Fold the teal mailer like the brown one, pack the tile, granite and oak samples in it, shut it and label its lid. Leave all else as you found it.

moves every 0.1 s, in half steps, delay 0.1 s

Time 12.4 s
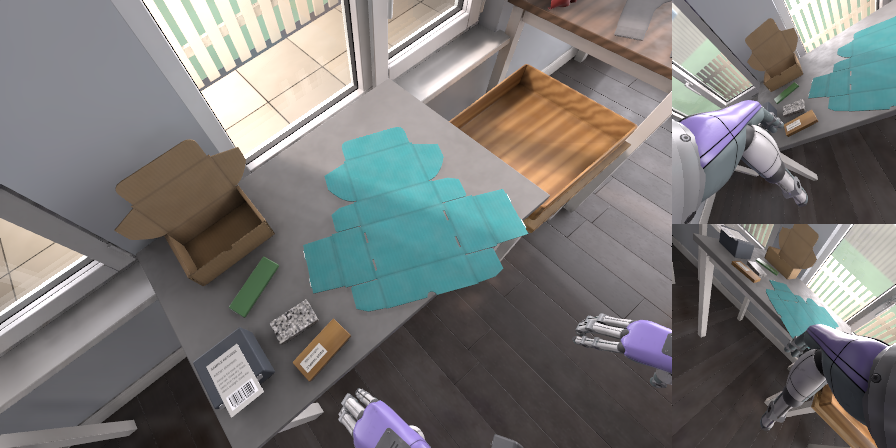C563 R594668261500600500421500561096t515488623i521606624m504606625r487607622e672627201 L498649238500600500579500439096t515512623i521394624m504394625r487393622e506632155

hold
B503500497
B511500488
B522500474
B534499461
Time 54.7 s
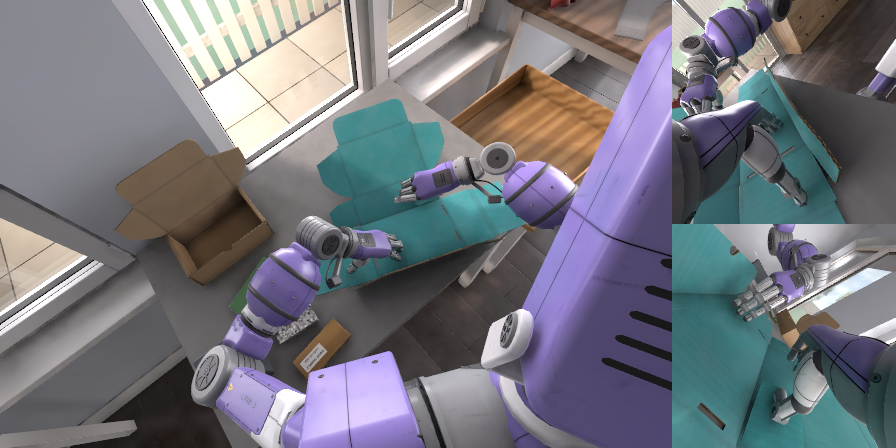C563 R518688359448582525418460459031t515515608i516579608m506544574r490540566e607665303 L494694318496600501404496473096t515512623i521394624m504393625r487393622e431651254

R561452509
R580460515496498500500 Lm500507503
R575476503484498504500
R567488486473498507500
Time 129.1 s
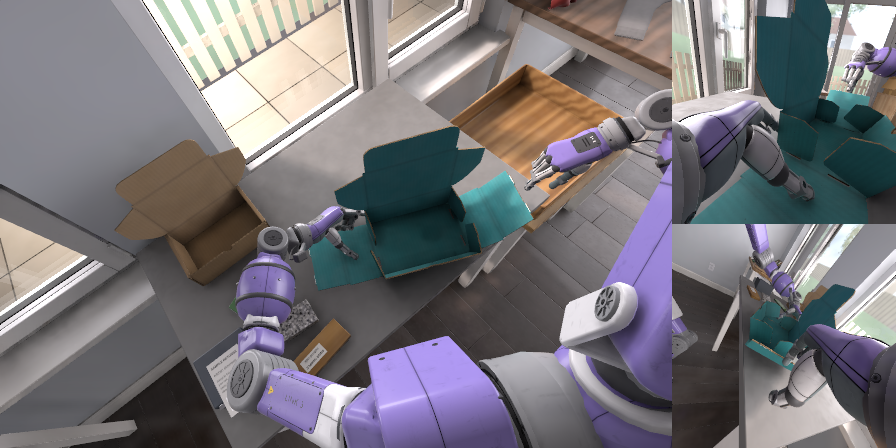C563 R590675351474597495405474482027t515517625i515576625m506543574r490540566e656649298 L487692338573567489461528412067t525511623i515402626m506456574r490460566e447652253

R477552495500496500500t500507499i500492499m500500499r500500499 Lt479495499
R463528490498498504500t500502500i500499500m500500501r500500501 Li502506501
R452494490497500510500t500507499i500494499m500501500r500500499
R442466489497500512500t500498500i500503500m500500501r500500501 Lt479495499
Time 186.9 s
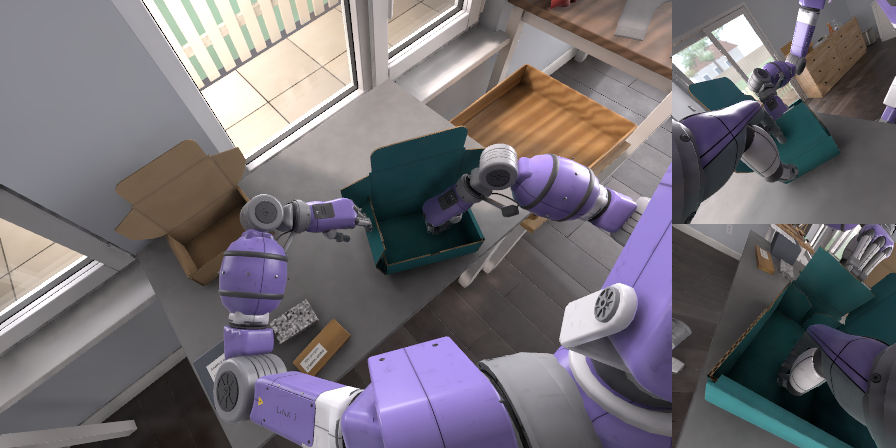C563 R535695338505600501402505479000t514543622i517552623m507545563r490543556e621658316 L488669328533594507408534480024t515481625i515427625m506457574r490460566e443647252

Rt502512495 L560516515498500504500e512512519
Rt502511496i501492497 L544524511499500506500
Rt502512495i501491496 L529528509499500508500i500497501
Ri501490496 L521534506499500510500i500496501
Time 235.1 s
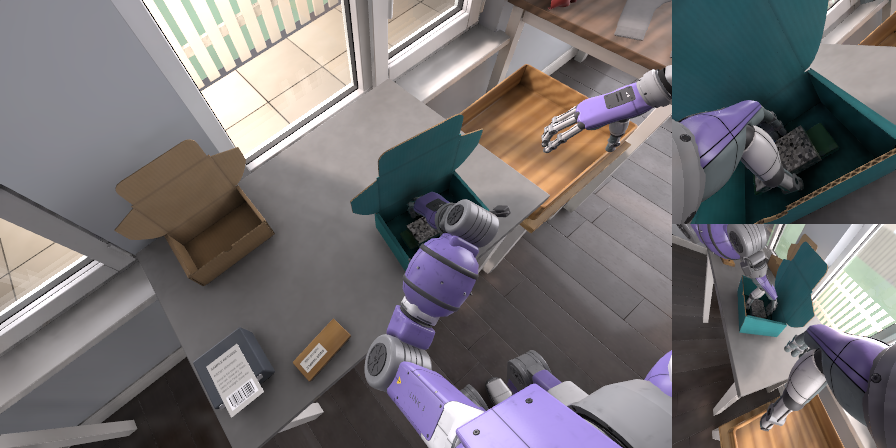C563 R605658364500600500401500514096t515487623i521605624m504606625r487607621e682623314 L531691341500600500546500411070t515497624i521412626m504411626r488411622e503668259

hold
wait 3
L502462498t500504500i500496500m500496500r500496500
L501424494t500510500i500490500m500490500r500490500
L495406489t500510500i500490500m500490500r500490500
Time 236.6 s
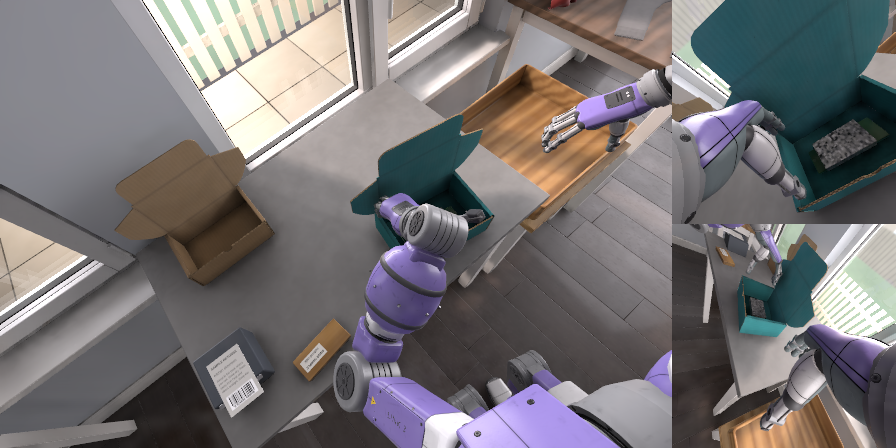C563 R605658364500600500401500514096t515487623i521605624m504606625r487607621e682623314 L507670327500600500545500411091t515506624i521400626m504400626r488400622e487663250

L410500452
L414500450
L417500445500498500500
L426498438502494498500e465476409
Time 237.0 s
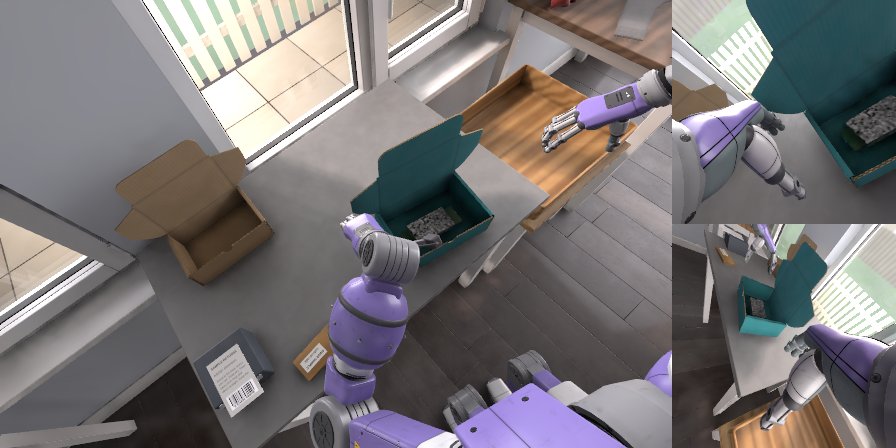C563 R605658364500600500401500514096t515487623i521605624m504606625r487607621e682623314 L492669318500600500546500411091t515506624i521400626m504400626r488400622e480661237

L433498431504490496500
L440498420505486493500
L446498414505482491500
L449498411505482489500
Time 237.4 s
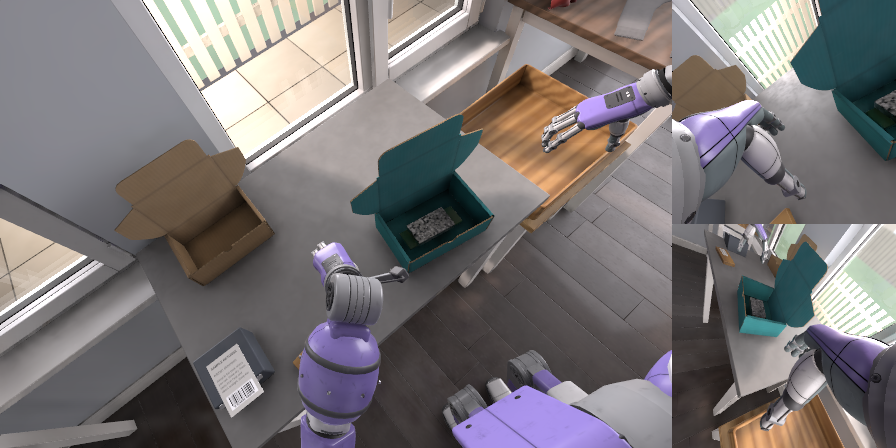C563 R605658364500600500401500514096t515487623i521605624m504606625r487607621e682623314 L478669303504600504552501415091t515506624i521400626m504400626r488400622e474656217

L451498409507482489500e525484390
L451498409507482491500e543500400
L453498411505482491500e554512415
L456504417505482491500
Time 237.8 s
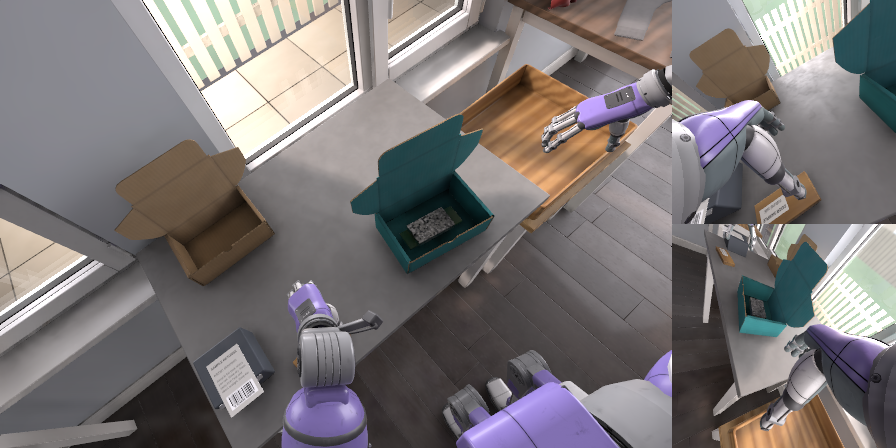C563 R605658364500600500401500514096t515487623i521605624m504606625r487607621e682623314 L469668284510599510563501422091t515506624i521400626m504400626r488400622e479652194

L459512422505482491500
L469530441503486494500
L481542458502492496500
L491532479500496498500
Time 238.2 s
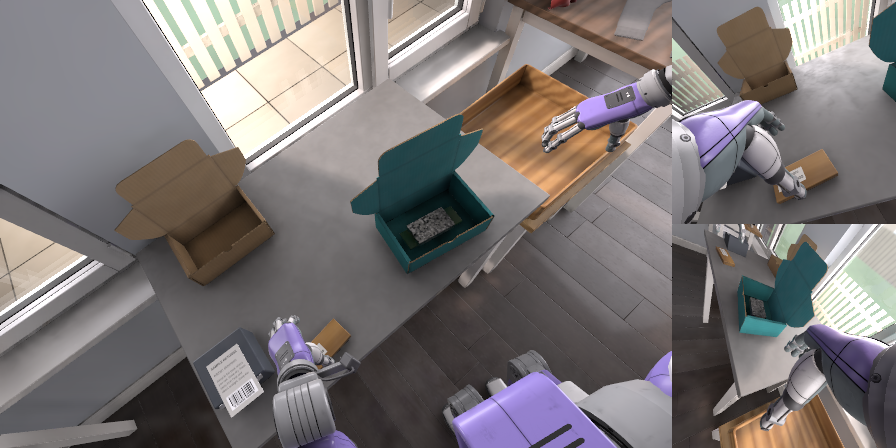C563 R605658364500600500401500514096t515487623i521605624m504606625r487607621e682623314 L461673270515598515571500429091t515506624i521400626m504400626r488400622e494658181

L497514492
L500502500
hold
hold
hold
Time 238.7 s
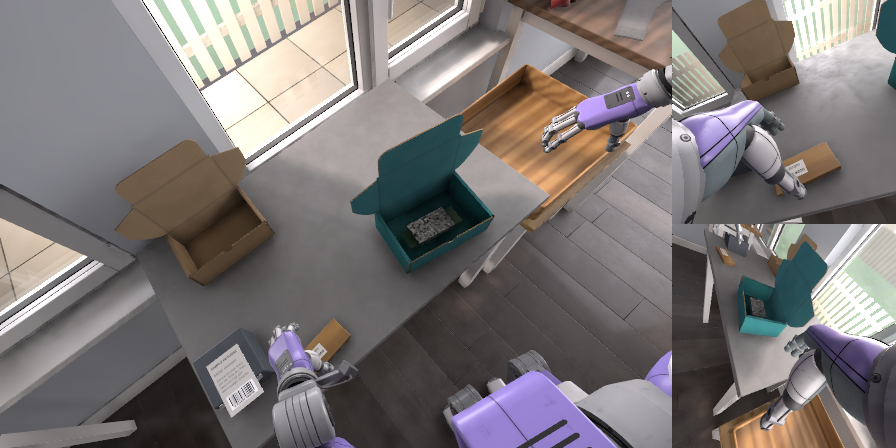C563 R605658364500600500401500514096t515487623i521605624m504606625r487607621e682623314 L461675269515598515571500430091t515506624i521400626m504400626r488400622e496658180

L500500502
hold
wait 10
L504526504t500498500i500501500m500501500
L507554509t500495500i500504500m500504500r500504500
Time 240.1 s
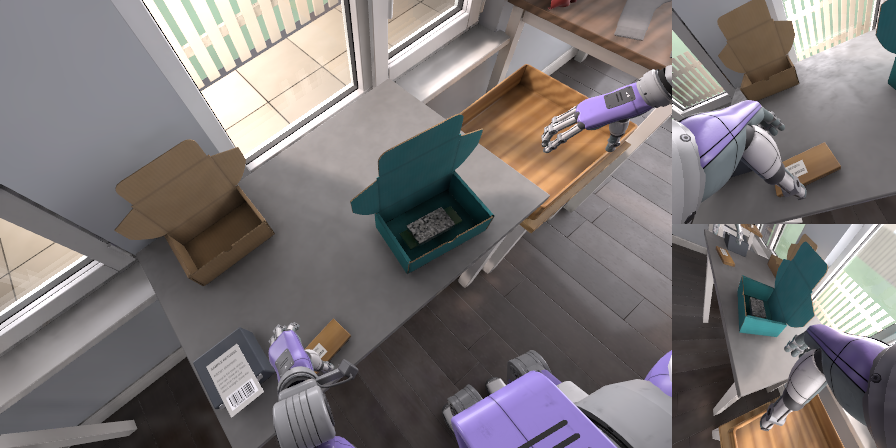C563 R605658364500600500401500514096t515487623i521605624m504606625r487607621e682623314 L461675269515598515571500430091t515506624i521400626m504400626r488400622e497659180

L509574511i500504500
L511576511t499495500i500504500m500504500r500504500
L511566509t499495500i500504500m500504500r500504500
L507544507t500495500i500504500m500504500r500504500
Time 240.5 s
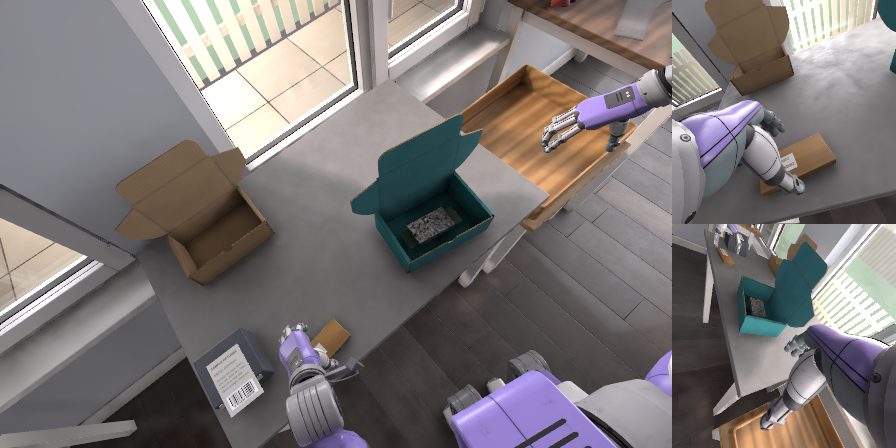C563 R605658364500600500401500514096t515487623i521605624m504606625r487607621e682623314 L463688271515598514571499430081t515501624i521405626m504404626r488404622e502662180

L502524504t500496500i500504500m500504500r500504500
Lt500496500i500504500m500505500r500504500
Lt500496500i500504500m500505500r500504500
L502502500500500500500t500496500i500504500m500505500r499504500
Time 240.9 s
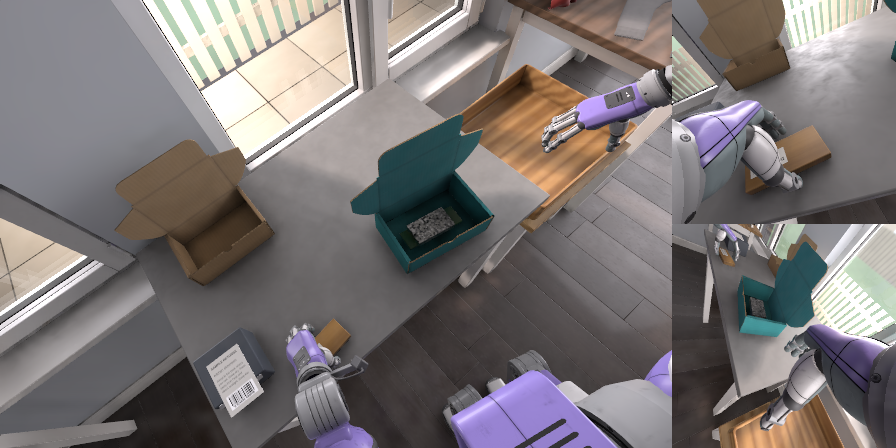C563 R605658364500600500401500514096t515487623i521605624m504606625r487607621e682623314 L464694272515598515571500430070t515495624i521410626m504409625r488409622e504664181

Lt500496500i500504500m500505500r499504500
Lt500496500i500504500m500505500r500504500
L500500498500500500500t500496500i500504500m500505500r500505500
Lt500496500i500504500m500505500r500505500
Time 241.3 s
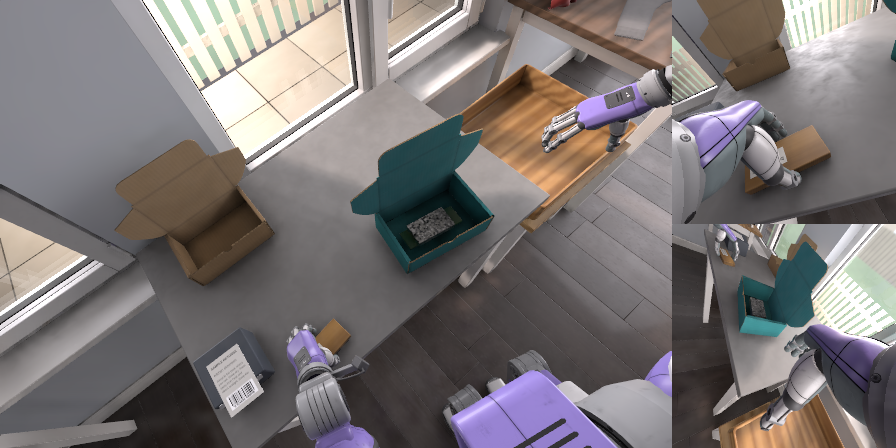C563 R605658364500600500401500514096t515487623i521605624m504606625r487607621e682623314 L464694272514598515571500430059t515490624i521416626m504415625r487415622e504664180

Lt500496500i500505500m500505500r500505500
Lt500496500i500505500m500505500r500505500
Lt500501500i500500499m500505500r500505500
Li500499500m500505500r500500499
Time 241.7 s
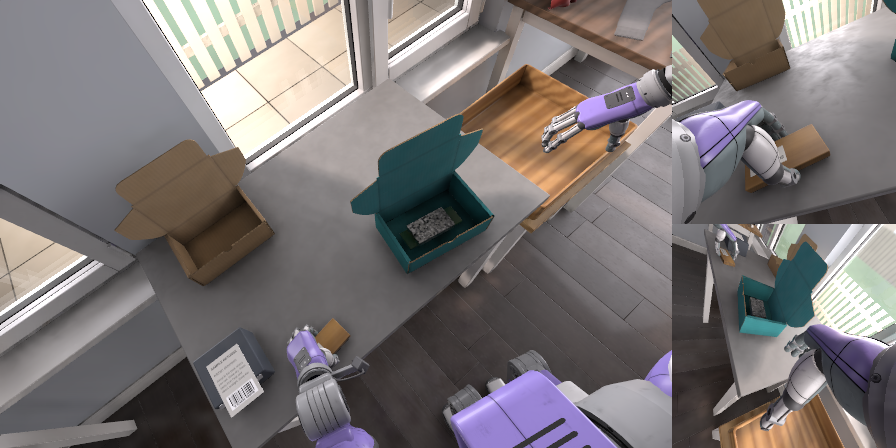C563 R605658364500600500401500514096t515487623i521605624m504606625r487607621e682623314 L464694272514598515571500430052t515488625i521420626m504420625r487421622e504664180

Lt500491499i500505499m500501499r500501499
Lt501481498i500510499m500502499r500503500
Lt501474495i500513498m500505498
Lt501476496m500506499
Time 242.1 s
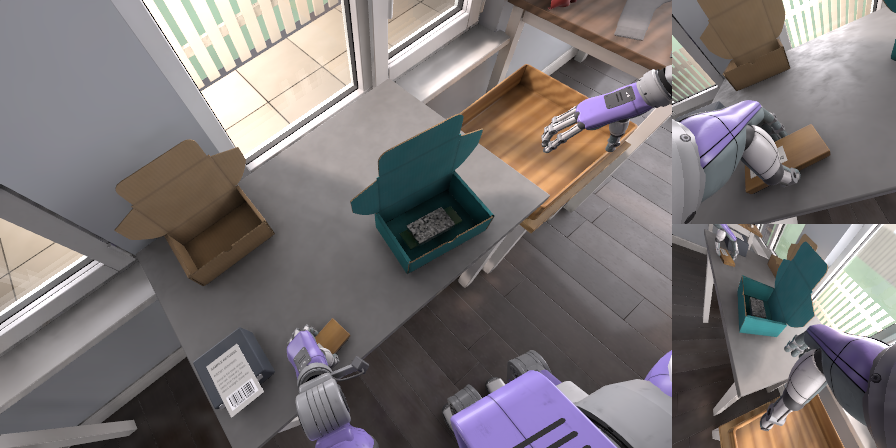C563 R605658364500600500401500514096t515487623i521605624m504606625r487607621e682623314 L464694272514598515571500430050t515487624i521421625m504421625r487422622e504664180

Lt501476496i499514498m500508499r501504499
hold
hold
Li500514498
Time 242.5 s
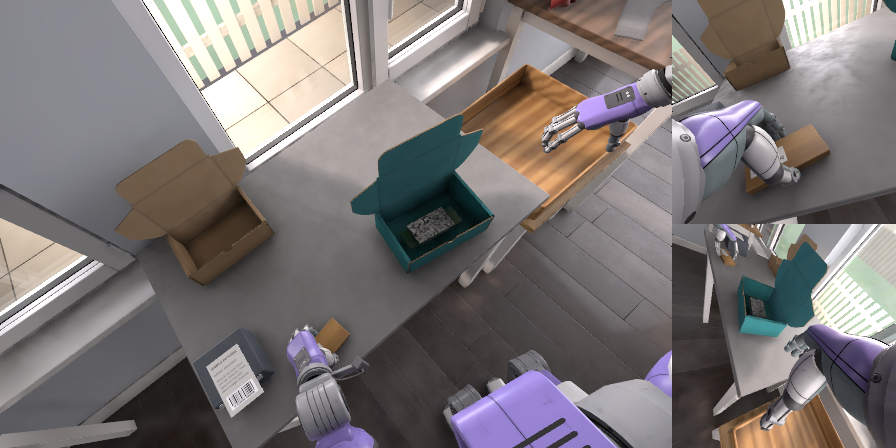C563 R605658364500600500401500514096t515487623i521605624m504606625r487607621e682623314 L464694272514598515571500430049t516486624i521422625m504422625r488422621e504664180

L500498500
L498490500
L496478498
L493460495
L491442491
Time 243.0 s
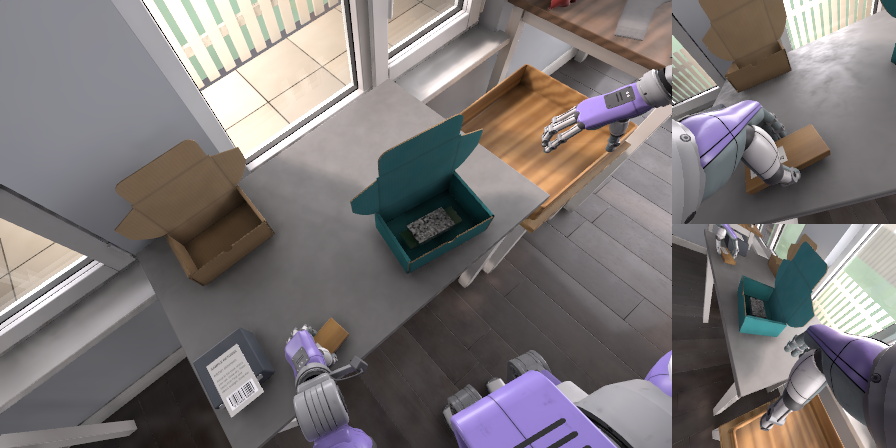C563 R605658364500600500401500514096t515487623i521605624m504606625r487607621e682623314 L463691271514598515571500430049t516486624i521422625m504422625r488422621e504663180

L489430489
L489422489t500476495m501506498r500503500
L488420487
L491428489
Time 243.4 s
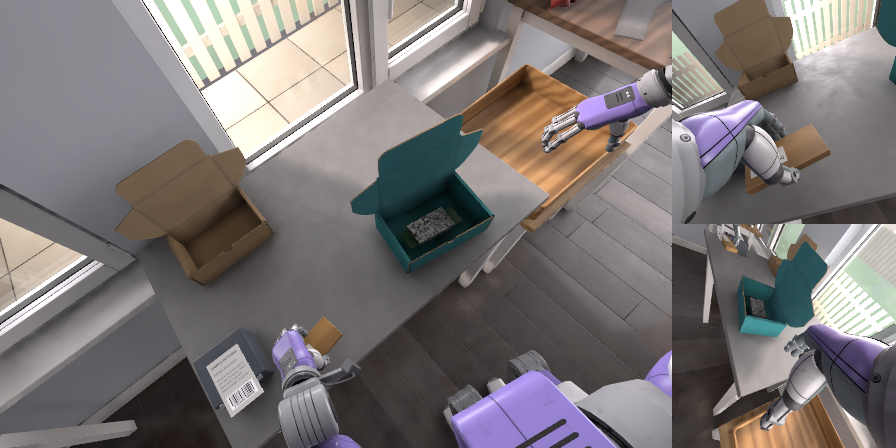C563 R605658364500600500401500514096t515487623i521605624m504606625r487607621e682623314 L461677269514598515571500430049t516486624i521422625m504422625r488422622e498659180

L493460495
L498486498
hold
L500500500
hold
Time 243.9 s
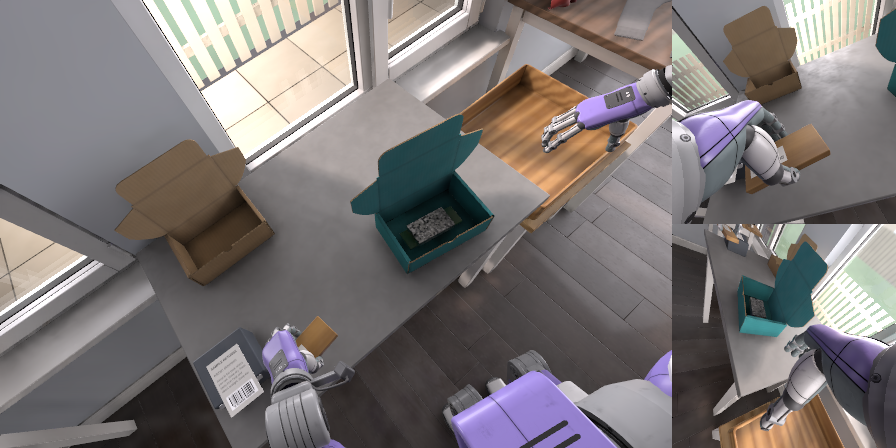C563 R605658364500600500401500514096t515487623i521605624m504606625r487607621e682623314 L460669268514598515571500430049t516486624i521422625m504421625r488422622e493656180

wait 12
Lt499476496m500507499r500504499
L505500509500502500500
L523500542500508500500
L539498574500514500500
L547498589500518500500
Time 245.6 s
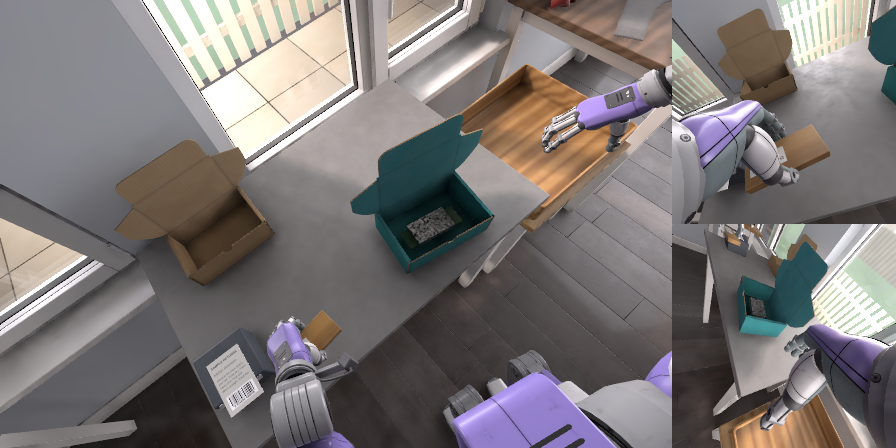C563 R605658364500600500401500514096t515487623i521605624m504606625r487607621e682623314 L464669276515598514568500426050t514487624i521422625m504422625r487422621e488655185

L547500587500518498500e445488565
L549500587500518498500e450494572
L549498589502518500500e459498581
L549498589502518500500e470506588
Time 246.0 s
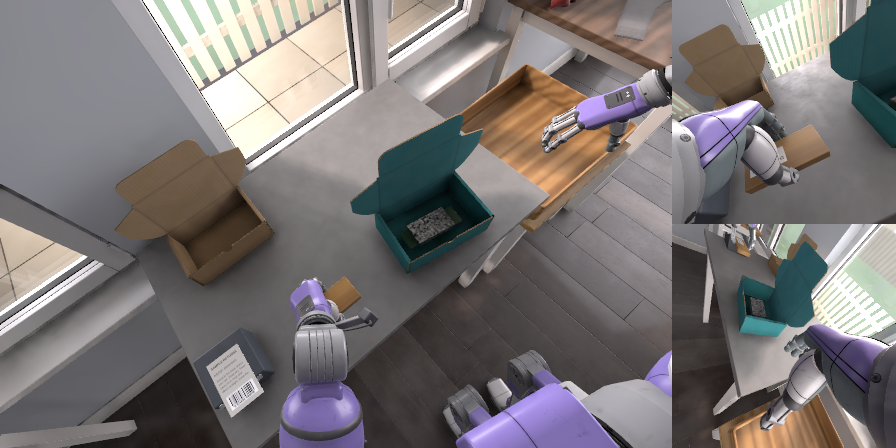C563 R605658364500600500401500514096t515487623i521605624m504606625r487607621e682623314 L473670291517598512559499419050t514487624i521422625m504422625r487422621e479653195

L549498589502516500500e483516597
L552498584500516500500
L558498582500516500500
L565498573502512500500
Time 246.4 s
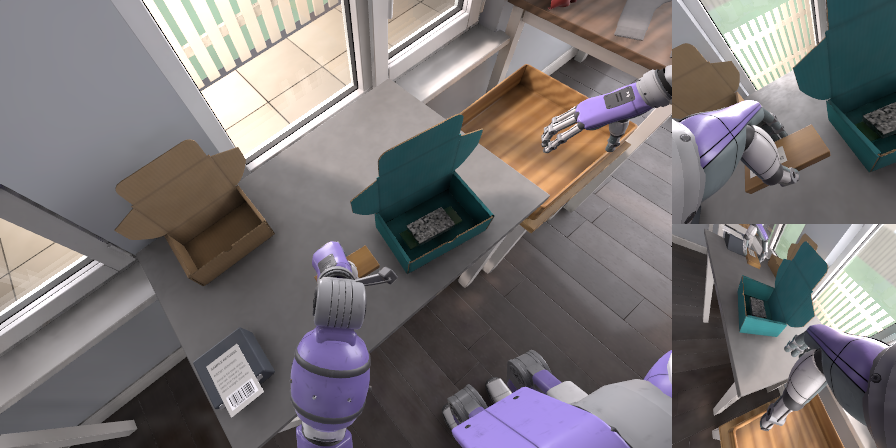C563 R605658364500600500401500514096t515487623i521605624m504606625r487607621e682623314 L483669309518598509549499413050t514487624i521422625m504422625r487422621e475656214

L572500564
L581498557t501475495i500513498m500506499
L587498552
L588498550
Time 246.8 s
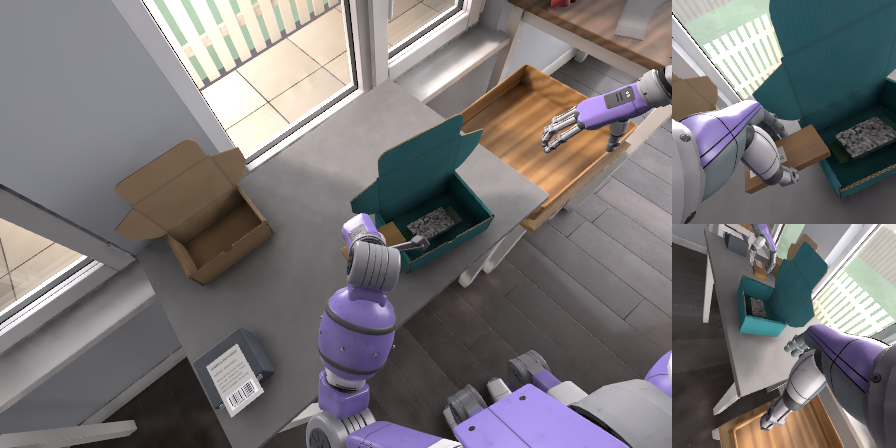C563 R605658364500600500401500514096t515487623i521605624m504606625r487607621e682623314 L501669324518598509546500411050t514486624i521422625m504422625r487422621e481662237

L588500550
L586500548
L582502547
L578506545
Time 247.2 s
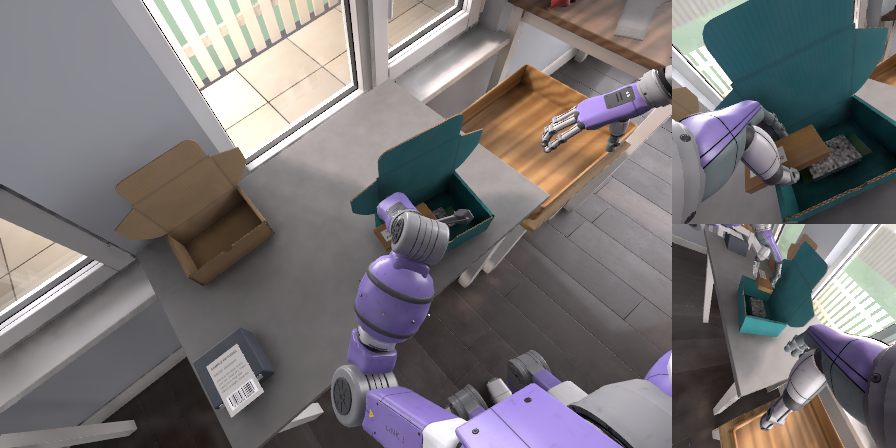C563 R605658364500600500401500514096t515487623i521605624m504606625r487607621e682623314 L518670334518598509546500411049t515486624i521422625m504422625r487422621e491665252

L571518540
L554536530
L537552520
L517560508t502476496
